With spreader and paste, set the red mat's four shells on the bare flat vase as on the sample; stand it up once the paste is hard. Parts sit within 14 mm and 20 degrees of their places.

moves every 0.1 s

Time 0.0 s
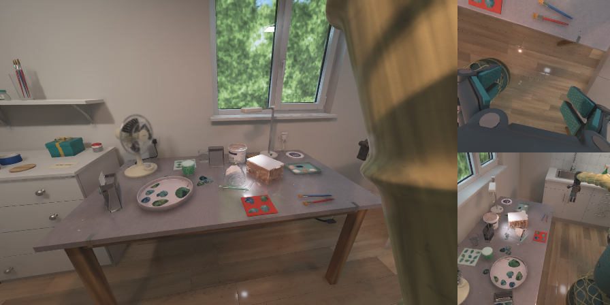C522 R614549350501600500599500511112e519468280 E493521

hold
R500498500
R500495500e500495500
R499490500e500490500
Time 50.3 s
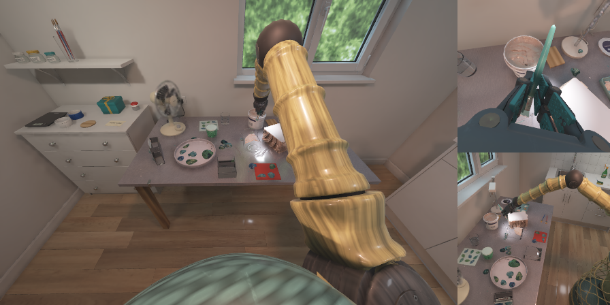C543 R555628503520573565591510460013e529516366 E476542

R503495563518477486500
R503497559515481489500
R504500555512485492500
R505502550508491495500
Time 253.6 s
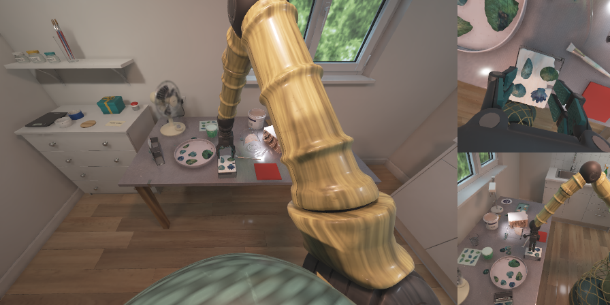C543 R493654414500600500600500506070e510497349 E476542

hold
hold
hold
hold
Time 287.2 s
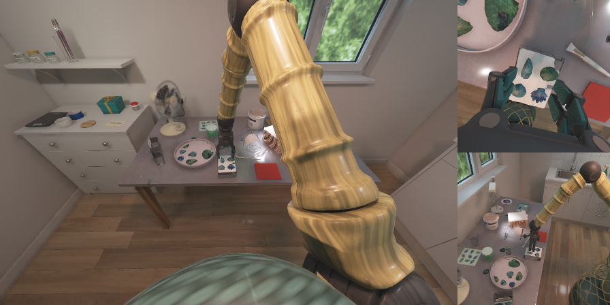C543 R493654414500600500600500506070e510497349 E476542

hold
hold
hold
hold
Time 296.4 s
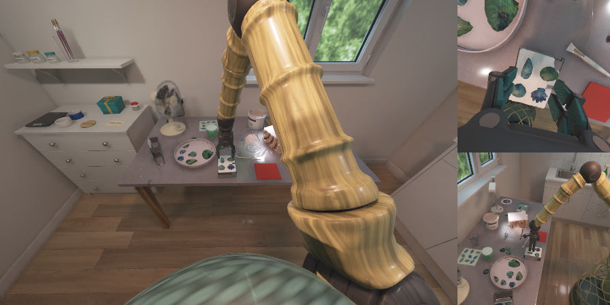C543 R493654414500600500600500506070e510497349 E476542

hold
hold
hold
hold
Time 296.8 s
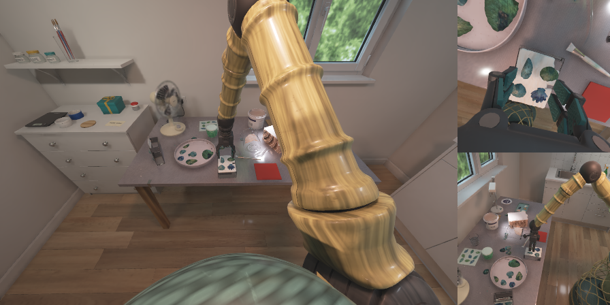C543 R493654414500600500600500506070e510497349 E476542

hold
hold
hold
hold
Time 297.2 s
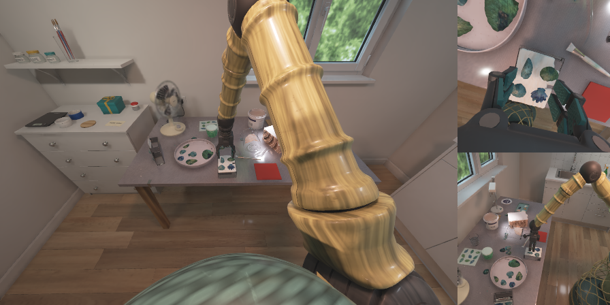C543 R493654414500600500600500506070e510497349 E476542

hold
hold
hold
hold
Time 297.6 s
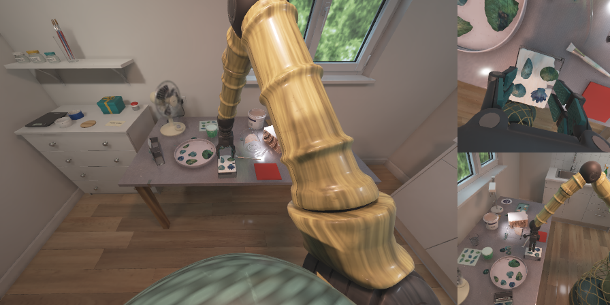C543 R493654414500600500600500506070e510497349 E476542

hold
hold
hold
hold
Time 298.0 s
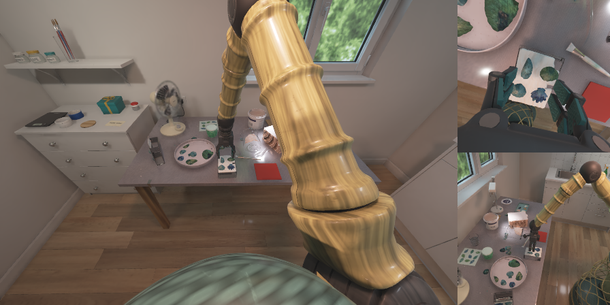C543 R493654414500600500600500506070e510497349 E476542

hold
hold
hold
hold
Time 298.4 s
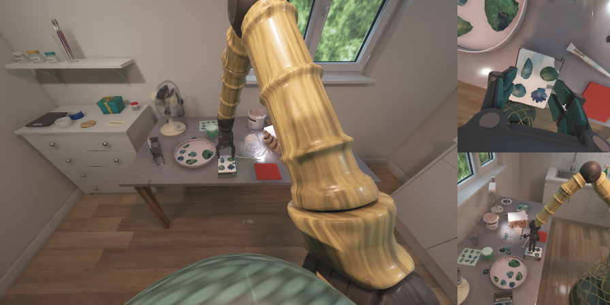C543 R493654414500600500600500506070e510497349 E476542

hold
hold
hold
hold
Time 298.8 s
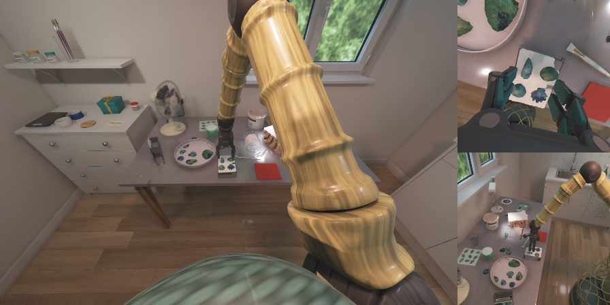C543 R493654414500600500600500506070e510497349 E476542

hold
hold
hold
hold
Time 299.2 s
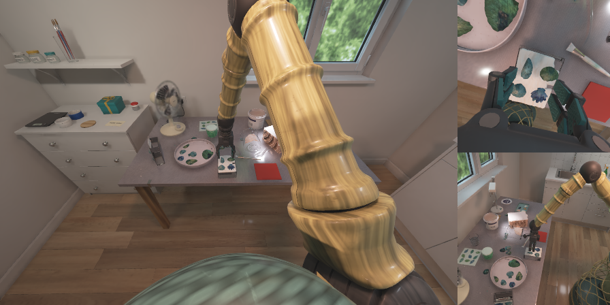C543 R493654414500600500600500506070e510497349 E476542

hold
hold
hold
hold
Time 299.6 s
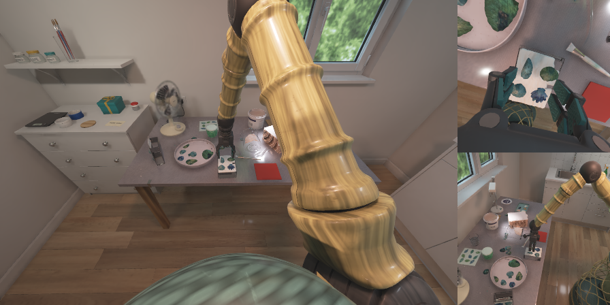C543 R493654414500600500600500506070e510497349 E476542

hold
hold
hold
hold
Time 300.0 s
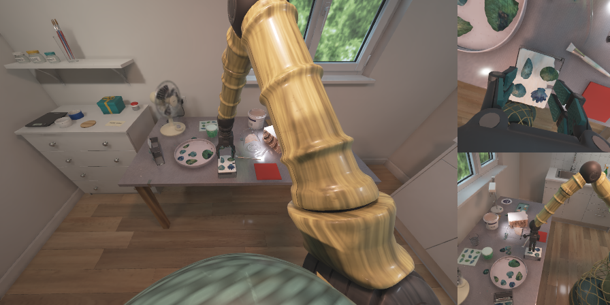C543 R493654414500600500600500506070e510497349 E476542

hold
hold
hold
hold
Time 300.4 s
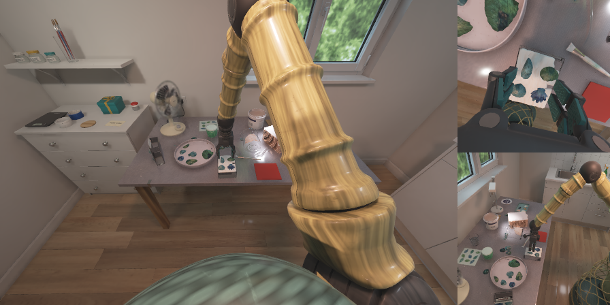C543 R493654414500600500600500506070e510497349 E476542

hold
hold
hold
hold
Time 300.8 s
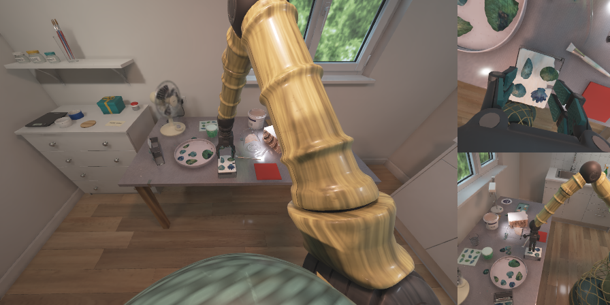C543 R493654414500600500600500506070e510497349 E476542

hold
hold
hold
hold
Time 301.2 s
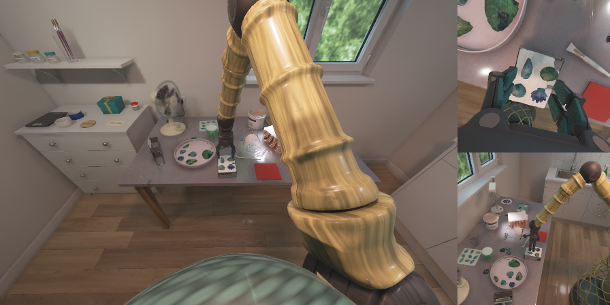C543 R493654414500600500600500506070e510497349 E476542

hold
hold
hold
hold
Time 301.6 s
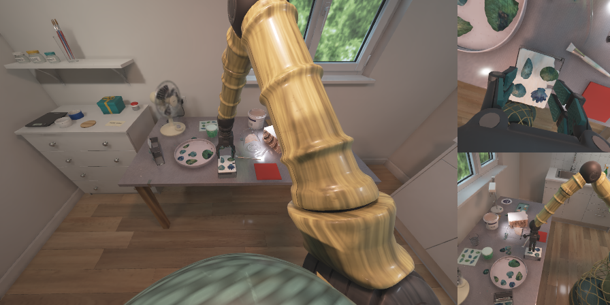C543 R493654414500600500600500506070e510497349 E476542

hold
hold
hold
hold
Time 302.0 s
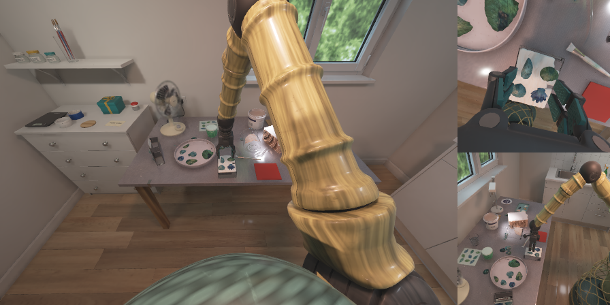C543 R493654414500600500600500506070e510497349 E476542

hold
hold
hold
hold
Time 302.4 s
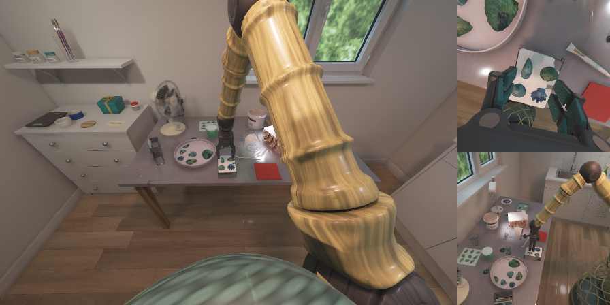C543 R493654414500600500600500506070e510497349 E476542

hold
hold
hold
hold
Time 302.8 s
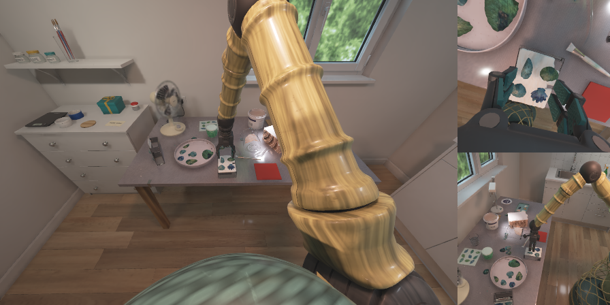C543 R493654414500600500600500506070e510497349 E476542

hold
hold
hold
hold
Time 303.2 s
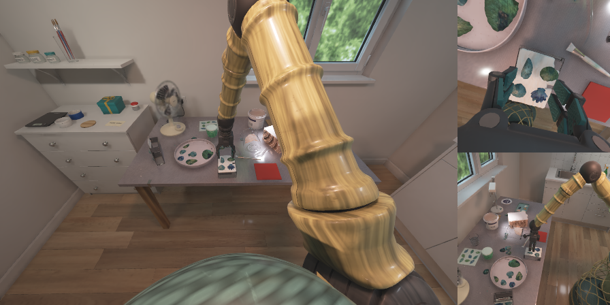C543 R493654414500600500600500506070e510497349 E476542

hold
hold
hold
hold
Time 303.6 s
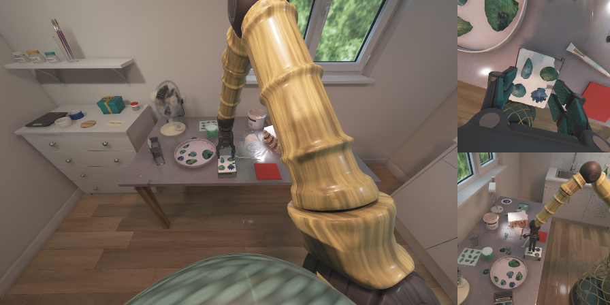C543 R493654414500600500600500506070e510497349 E476542

hold
hold
hold
hold
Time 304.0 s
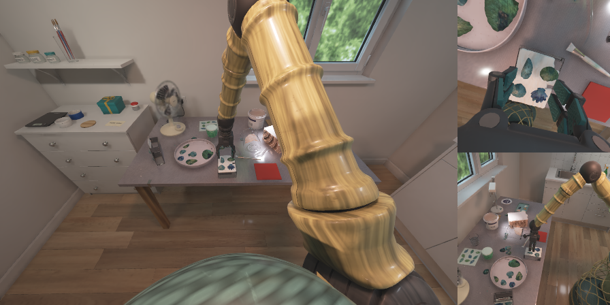C543 R493654414500600500600500506070e510497349 E476542

hold
hold
hold
hold
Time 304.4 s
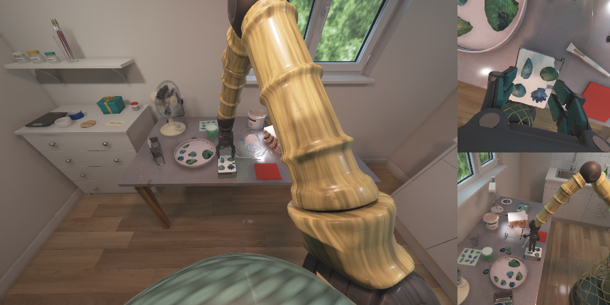C543 R493654414500600500600500506070e510497349 E476542

hold
hold
hold
hold
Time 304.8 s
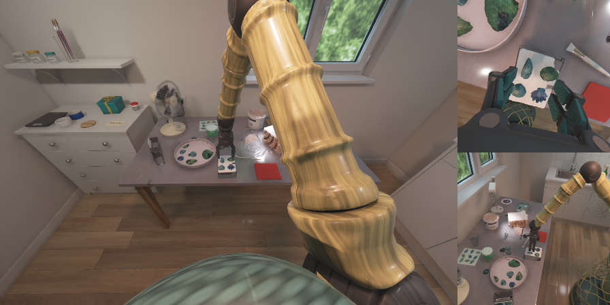C543 R493654414500600500600500506070e510497349 E476542

hold
hold
hold
hold
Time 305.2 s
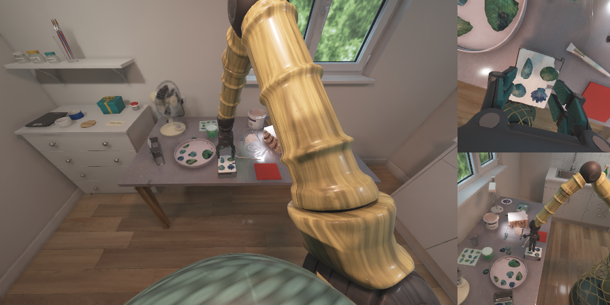C543 R493654414500600500600500506070e510497349 E476542

hold
hold
hold
hold
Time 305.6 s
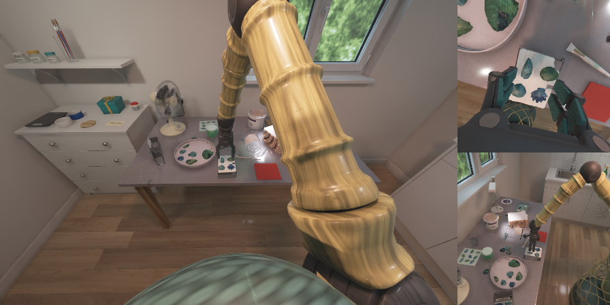C543 R493654414500600500600500506070e510497349 E476542

hold
hold
hold
hold
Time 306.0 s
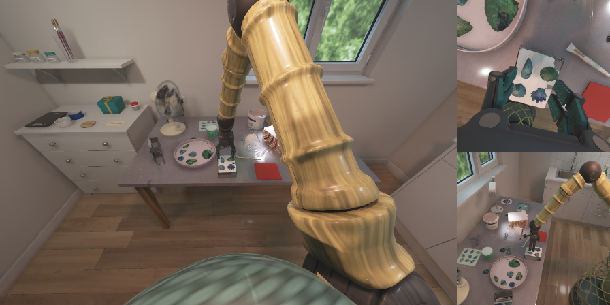C543 R493654414500600500600500506070e510497349 E476542

hold
hold
hold
hold
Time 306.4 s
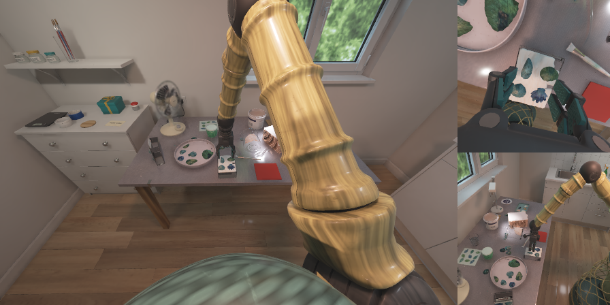C543 R493654414500600500600500506070e510497349 E476542

hold
hold
hold
hold
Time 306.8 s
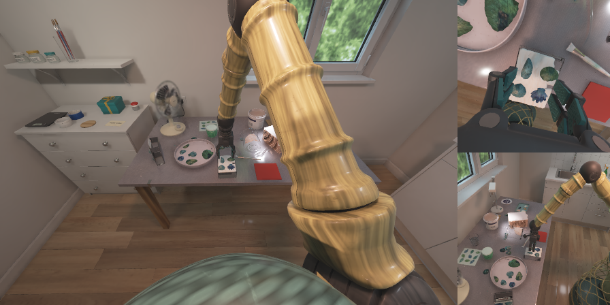C543 R493654414500600500600500506070e510497349 E476542

hold
hold
hold
hold
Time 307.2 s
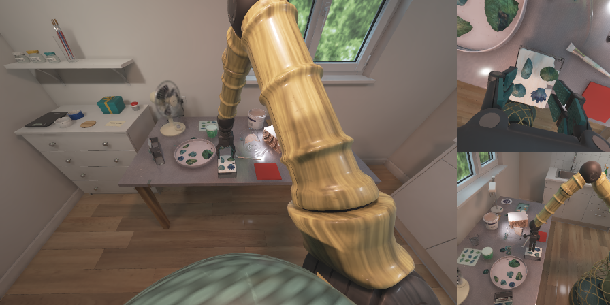C543 R493654414500600500600500506070e510497349 E476542

hold
hold
hold
hold
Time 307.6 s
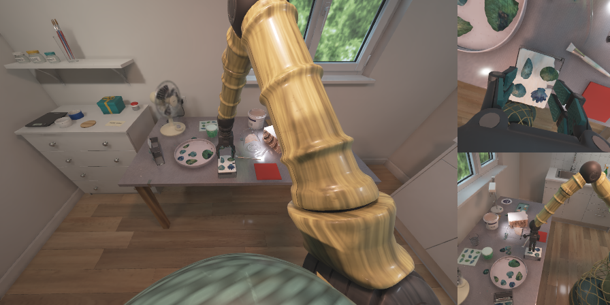C543 R493654414500600500600500506070e510497349 E476542

hold
hold
hold
hold
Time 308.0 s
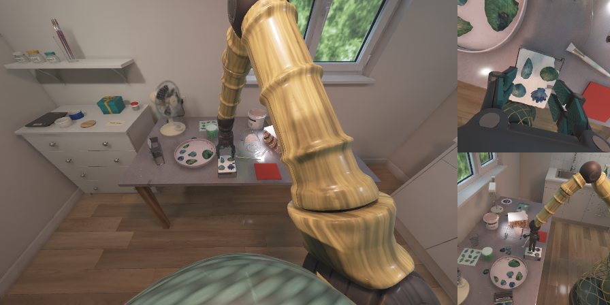C543 R493654414500600500600500506070e510497349 E476542

hold
hold
hold
hold
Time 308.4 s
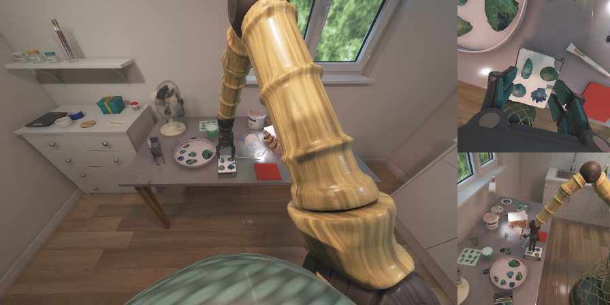C543 R493654414500600500600500506070e510497349 E476542

hold
hold
hold
hold
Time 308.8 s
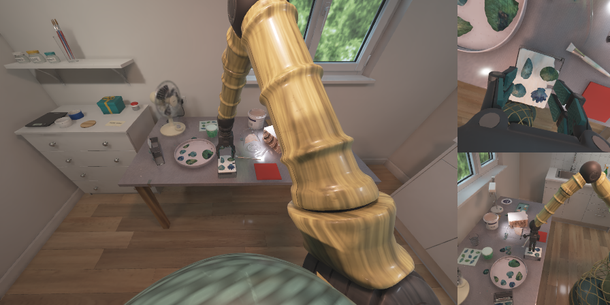C543 R493654414500600500600500506070e510497349 E476542

hold
hold
hold
hold
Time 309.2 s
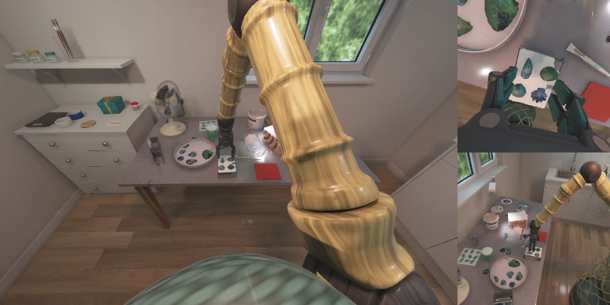C543 R493654414500600500600500506070e510497349 E476542

hold
hold
hold
hold
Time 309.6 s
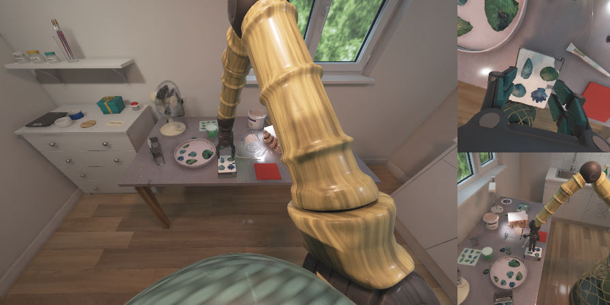C543 R493654414500600500600500506070e510497349 E476542

hold
hold
hold
hold
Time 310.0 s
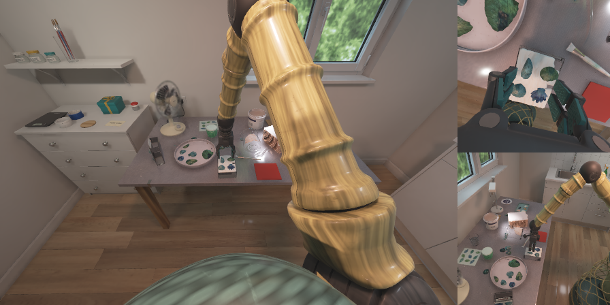C543 R493654414500600500600500506070e510497349 E476542

hold
hold
hold
hold
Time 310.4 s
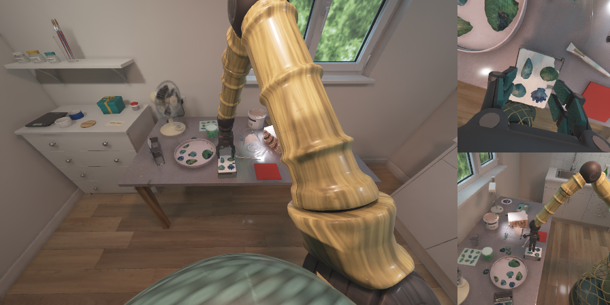C543 R493654414500600500600500506070e510497349 E476542

hold
hold
hold
hold
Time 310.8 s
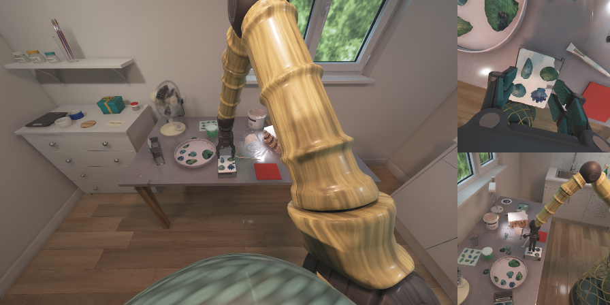C543 R493654414500600500600500506070e510497349 E476542

hold
hold
hold
hold
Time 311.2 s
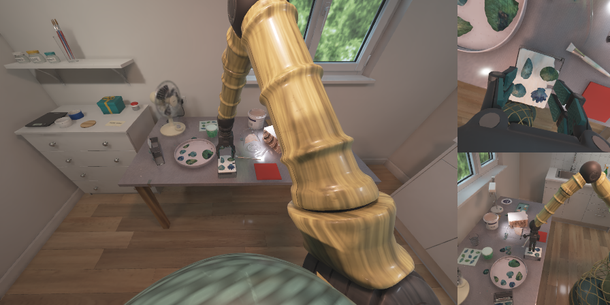C543 R493654414500600500600500506070e510497349 E476542

hold
hold
hold
hold
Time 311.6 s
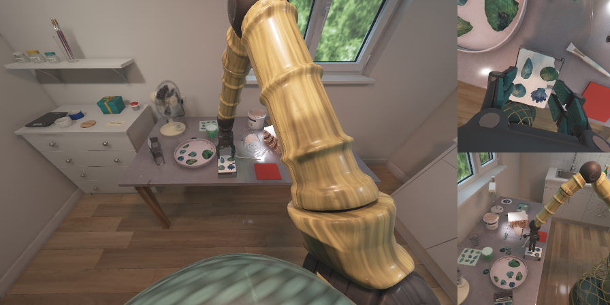C543 R493654414500600500600500506070e510497349 E476542

hold
hold
hold
hold
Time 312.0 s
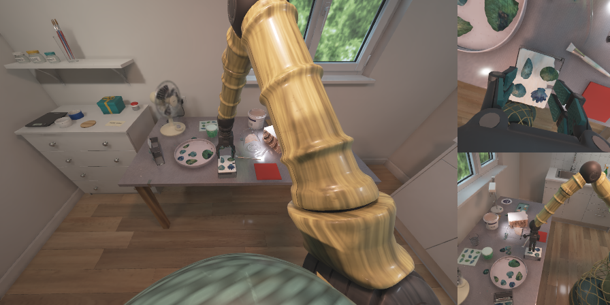C543 R493654414500600500600500506070e510497349 E476542

hold
hold
hold
hold
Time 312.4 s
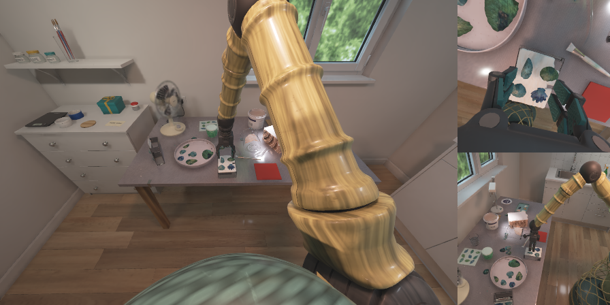C543 R493654414500600500600500506070e510497349 E476542

hold
hold
hold
hold
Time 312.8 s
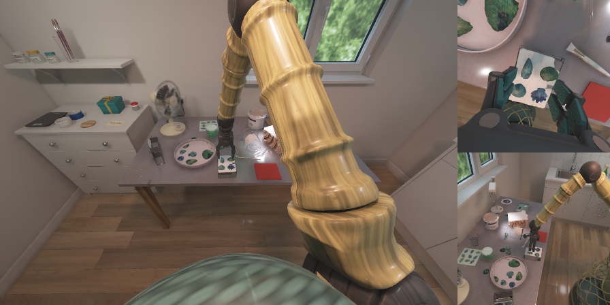C543 R493654414500600500600500506070e510497349 E476542

hold
hold
hold
hold
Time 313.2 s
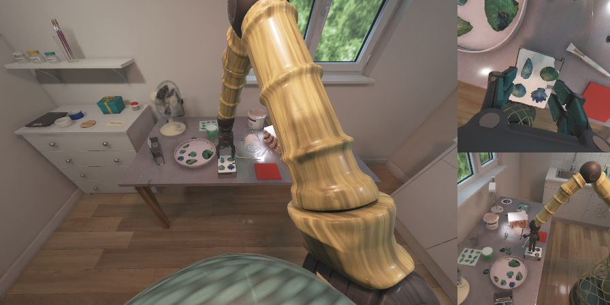C543 R493654414500600500600500506070e510497349 E476542

hold
hold
hold
hold
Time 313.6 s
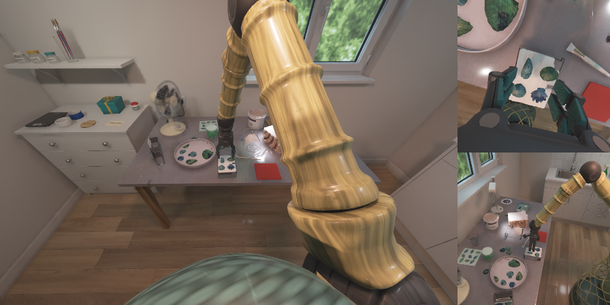C543 R493654414500600500600500506070e510497349 E476542

hold
hold
hold
hold
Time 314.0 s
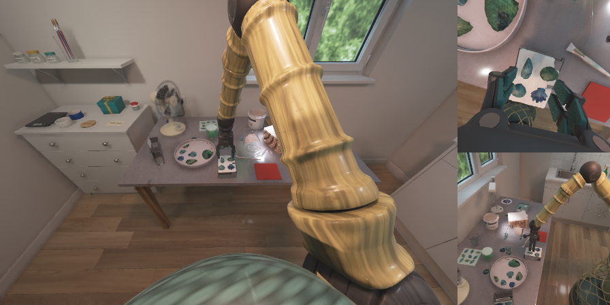C543 R493654414500600500600500506070e510497349 E476542

hold
hold
hold
hold
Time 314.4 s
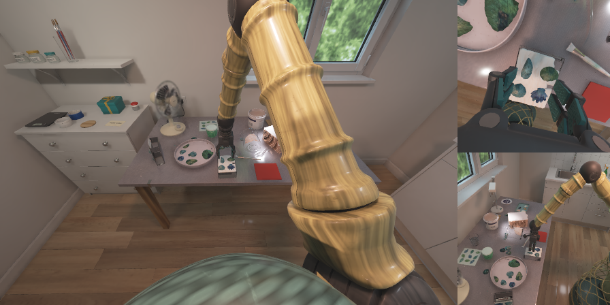C543 R493654414500600500600500506070e510497349 E476542

hold
hold
hold
hold
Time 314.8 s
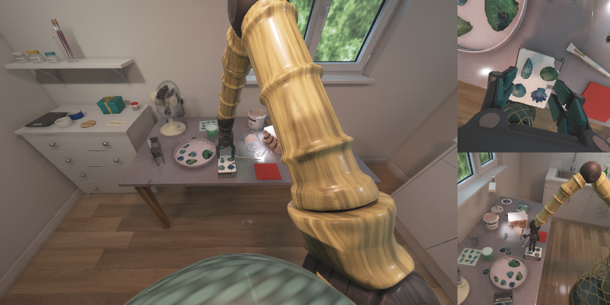C543 R493654414500600500600500506070e510497349 E476542

hold
hold
hold
hold
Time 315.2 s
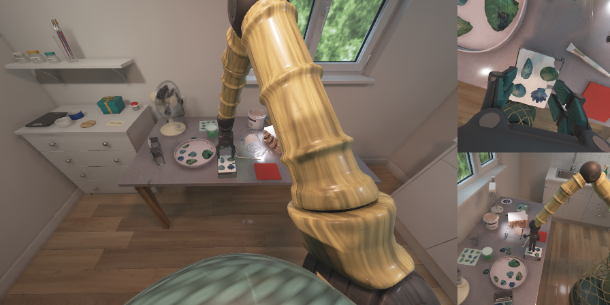C543 R493654414500600500600500506070e510497349 E476542

hold
hold
hold
hold
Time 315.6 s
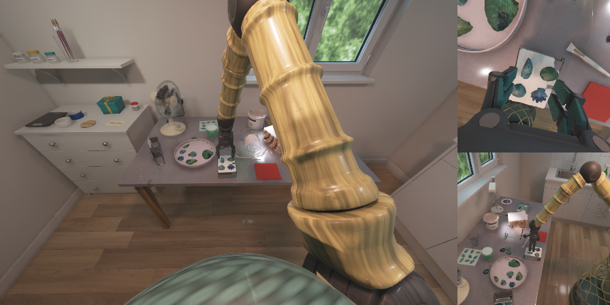C543 R493654414500600500600500506070e510497349 E476542

hold
hold
hold
hold
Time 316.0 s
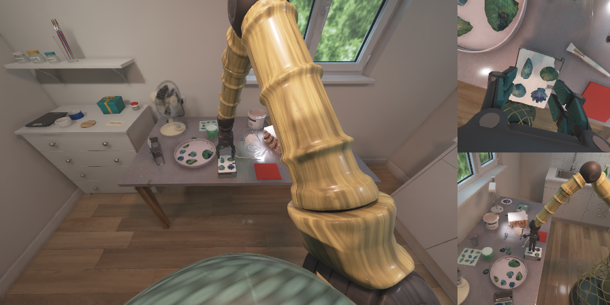C543 R493654414500600500600500506070e510497349 E476542

hold
hold
hold
hold
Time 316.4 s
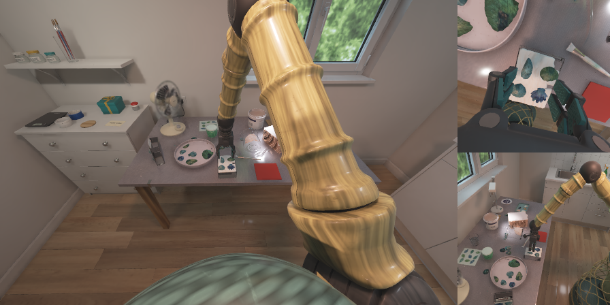C543 R493654414500600500600500506070e510497349 E476542

hold
hold
hold
hold
